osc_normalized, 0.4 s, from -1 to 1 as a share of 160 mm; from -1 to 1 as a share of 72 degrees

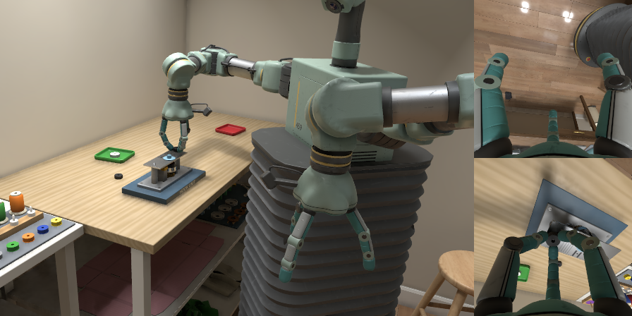R 383 -303 108, 0 0 -100, 71 70 0, 20, tips 0 -18 148, 16 9 148, -15 10 148. L 280 428 176, 0 0 -100, 0 -100 0, 142, tips 0 82 147, 71 -41 147, -71 -41 147. Base. Camera 599 954 555, -29 -89 -35, -96 29 6

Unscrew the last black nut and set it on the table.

[0.003, 0.000, 0.000, -0.001, 0.000, -0.002, 0.94, 0.000, -0.002, -0.024, -0.012, -0.008, -0.036, 0.014, -0.020, -0.037, 0.000, 0.000, 0.000, 0.000, 0.000, 0.000, -1.00, 0.000, 0.000, 0.000, 0.000, 0.000, 0.000, 0.000, 0.000, 0.000, 0.000, 0.000, 0.000]
